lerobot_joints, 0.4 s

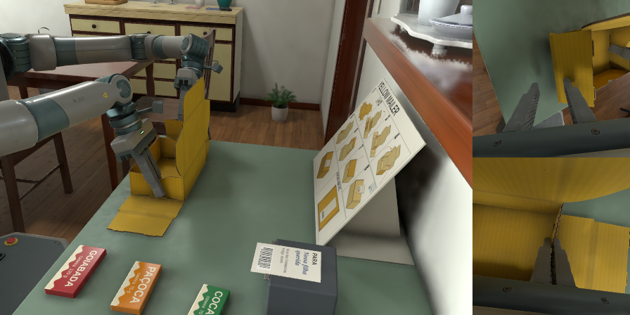R joints 96 32 -93 106 73 -83 76, 676 -125 21, 38 0 -93, -2 -100 -1, 4. L joints 86 45 -77 91 112 -76 43, 652 161 64, -1 -57 -82, -1 -82 57, 44. Torso joints 496. Base. Camera 976 -922 541, -13 88 -45, 99 16 4
{"right_j1.pos": 95.6, "right_j2.pos": 31.9, "right_j3.pos": -93.0, "right_j4.pos": 105.7, "right_j5.pos": 72.9, "right_j6.pos": -82.8, "right_j7.pos": 76.4, "right_grip.pos": 3, "left_j1.pos": 86.4, "left_j2.pos": 45.2, "left_j3.pos": -77.0, "left_j4.pos": 90.9, "left_j5.pos": 112.4, "left_j6.pos": -75.7, "left_j7.pos": 43.4, "left_grip.pos": 34, "t1.pos": 496.2, "forward.pos": 0.0, "left.pos": 0.0, "turn_left.pos": 0.0}

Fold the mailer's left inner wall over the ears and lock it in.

{"right_j1.pos": 95.1, "right_j2.pos": 31.2, "right_j3.pos": -93.5, "right_j4.pos": 105.1, "right_j5.pos": 72.7, "right_j6.pos": -82.9, "right_j7.pos": 76.9, "right_grip.pos": 0, "left_j1.pos": 88.4, "left_j2.pos": 39.0, "left_j3.pos": -78.8, "left_j4.pos": 91.7, "left_j5.pos": 110.5, "left_j6.pos": -73.2, "left_j7.pos": 50.0, "left_grip.pos": 35, "t1.pos": 496.5, "forward.pos": 0.0, "left.pos": 0.2, "turn_left.pos": 0.0}
